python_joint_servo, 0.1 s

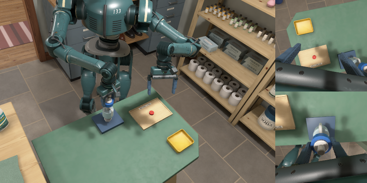R joints 81 -1 -85 66 -100 91 -160, 496 61 173, 0 0 -100, 72 -69 0, 53. L joints 64 57 -47 110 -115 101 51, 499 314 284, 37 7 -93, 18 -98 0, 110. Torso joints 449. Base. Camera 1240 127 1038, -69 7 -72, -2 99 11
right.servo_j([1.418, -0.010, -1.482, 1.155, -1.748, 1.587, -2.793])
right.gripper.move(0.053)
left.servo_j([1.118, 1.003, -0.818, 1.919, -2.008, 1.760, 0.882])
left.gripper.move(0.110)
torso.move(0.449)
base.move(0.000, 0.000, 0.000)

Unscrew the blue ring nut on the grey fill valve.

right.servo_j([1.417, -0.008, -1.483, 1.159, -1.749, 1.586, -2.790])
right.gripper.move(0.063)
